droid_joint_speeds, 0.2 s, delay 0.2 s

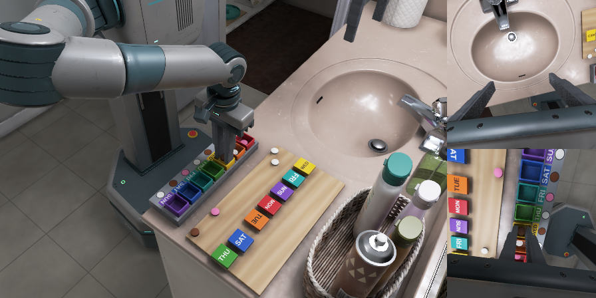R joints 114 36 -118 125 -81 68 -13, 483 -158 54, 0 0 -100, -100 -10 0, 18. L joints 114 49 -91 106 110 -102 58, 550 282 243, 0 0 -100, 0 -100 0, 128. Torso joints 584. Camera 899 -579 726, -47 48 -74, 71 70 0

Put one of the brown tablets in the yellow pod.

[0.00, 0.00, 0.00, 0.00, 0.00, 0.00, 0.00, 0.58, 0.00, 0.00, 0.00, 0.00, 0.00, 0.00, 0.00, 0.00, 0.000]
